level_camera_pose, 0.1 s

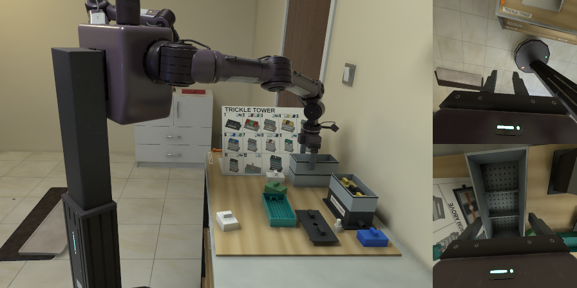R 382 476 1179, 0 100 0, 6 0 -100, 104. L -199 248 1427, 0 100 0, 17 0 -99, 34. Base. Camera 584, 2 34 94, 100 -5 0
R595619545500600500506500400104 L450562607500600500517500401034 B500500500

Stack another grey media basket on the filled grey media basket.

R595619545500600500506500400064
